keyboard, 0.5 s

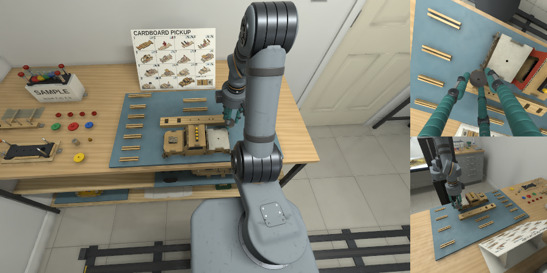R 109 676 518, 0 100 2, -37 1 -93, 45. Base. Camera 775, 0 84 54, 100 0 0

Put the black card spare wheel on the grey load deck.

> a44 f4 s60 e1 x3
